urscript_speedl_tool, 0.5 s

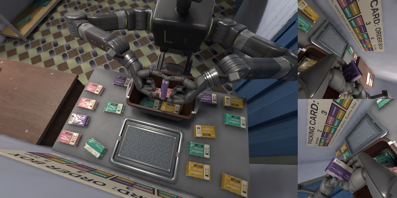R 32 430 256, 96 0 -27, -19 70 -69, 34, tips 16 14 124, 15 81 125, 6 45 63, -10 43 56, -22 42 51. L 44 413 234, -97 -3 24, 20 -69 70, 33, tips 15 -14 124, 14 -80 125, 7 -43 67, -10 -40 60, -21 -40 54. Base. Camera 666, -3 90 42, 100 4 0

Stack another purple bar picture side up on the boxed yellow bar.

speedl(in_tool([0.000, 0.000, -0.016, 0.00, 0.00, 0.00]), a=5) # right
rq_move(154) # right
set_thumb([-0.005, -0.053, 0.009]) # right
set_index([-0.004, 0.055, 0.009]) # right
set_middle([0.000, 0.000, 0.000]) # right
set_ring([0.000, 0.000, 0.000]) # right
set_little([0.000, 0.000, 0.000]) # right
speedl(in_tool([0.000, 0.000, 0.000, 0.00, 0.00, 0.00]), a=5) # left
rq_move(207) # left
set_thumb([0.000, 0.000, 0.000]) # left
set_index([0.000, 0.000, 0.000]) # left
set_middle([0.000, -0.002, -0.006]) # left
set_ring([0.000, -0.003, -0.006]) # left
set_little([-0.001, -0.003, -0.005]) # left
set_base([0.000, 0.000, 0.000])
